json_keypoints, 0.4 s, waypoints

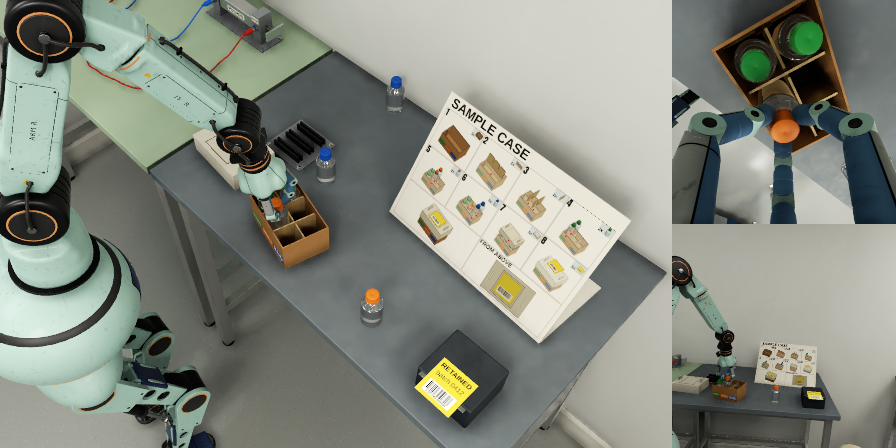R 367 -150 119, 19 -1 -98, 44 -89 10, 20, tips 0 -18 146, 15 8 145, -17 9 145. Base. Camera -41 -926 1217, 35 48 -80, 80 -60 -1
{"arm": {"points": [343.6, -148.9, 236.2, 358.3, -132.6, 116.6, 375.6, -168.1, 120.5], "thumb": [0.0, -17.5, 145.7], "index": [14.5, 8.3, 144.7], "middle": [-17.2, 8.7, 145.4]}, "base": [0.0, 0.0, 0.000]}

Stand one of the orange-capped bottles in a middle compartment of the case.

{"arm": {"points": [344.6, -149.5, 210.9, 361.3, -139.7, 91.8, 372.5, -162.7, 94.2], "thumb": [-1.0, -3.5, 138.7], "index": [1.5, -0.2, 137.2], "middle": [-1.1, -3.6, 135.4]}, "base": [-0.5, 0.2, 0.000]}
